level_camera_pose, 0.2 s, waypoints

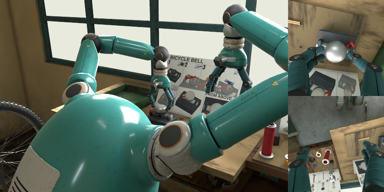R 262 321 851, 0 100 0, -68 0 74, 126, tips 0 -75 146, 12 74 147, -12 74 147. L 60 500 1190, 0 100 0, -87 0 50, 56, tips 0 37 146, 12 -36 146, -12 -36 147. Base. Camera 603, -1 35 94, 100 3 0
R566580463500600500432500574126t500500500i500500500m500500500 L515625547500600500413500550056t500500500i500500500m500500500 B500500500

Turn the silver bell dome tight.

L515625547500600500413500550055t500498500i500502500m500502500
